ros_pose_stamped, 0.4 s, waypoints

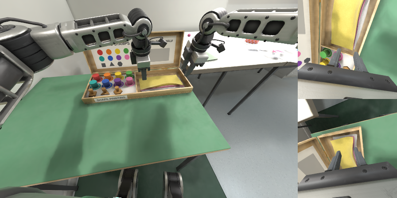R 575 -146 122, 24 11 -96, -94 -21 -26, 40. L 530 60 121, 27 1 -96, -94 -22 -26, 40. Base. Head 4 47. Camera 120 6 386, 68 5 -73, 7 -100 0
right_pose: {position: {x: 0.5753, y: -0.1458, z: 0.1218}, orientation: {x: -0.775, y: 0.618, z: -0.061, w: 0.119}}
right_gripper: {position: 0.0397}
left_pose: {position: {x: 0.5295, y: 0.0596, z: 0.1213}, orientation: {x: -0.773, y: 0.620, z: -0.103, w: 0.087}}
left_gripper: {position: 0.0396}
base: {forward: 0.0000, left: 0.0000, turn_left: 0.000}
head: {pan: 0.070, tilt: 0.819}

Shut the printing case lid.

right_pose: {position: {x: 0.5682, y: -0.1562, z: 0.1267}, orientation: {x: -0.776, y: 0.618, z: -0.058, w: 0.112}}
right_gripper: {position: 0.0415}
left_pose: {position: {x: 0.5332, y: 0.0647, z: 0.1356}, orientation: {x: -0.797, y: 0.584, z: -0.131, w: 0.086}}
left_gripper: {position: 0.0456}
